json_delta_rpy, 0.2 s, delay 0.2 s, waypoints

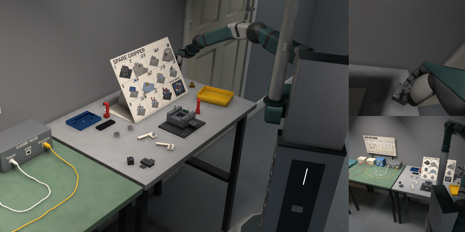R 457 690 50, -20 27 -94, 83 55 -2, 11, tips 15 28 125, 15 65 126, 7 44 75. Base. Camera -1750 290 1017, 86 15 -49, 20 -98 6

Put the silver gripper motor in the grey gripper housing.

{"arm": {"position": {"x": 0.6, "y": -0.5, "z": 0.8}, "rotation": {"roll": -0.5, "pitch": -0.4, "yaw": -0.2}, "grip": 0.00, "thumb": {"thumb_x": 0.1, "thumb_y": 8.8, "thumb_z": 0.1}, "index": {"index_x": 1.0, "index_y": -10.9, "index_z": 0.2}, "middle": {"middle_x": -0.1, "middle_y": -0.1, "middle_z": -1.4}}}
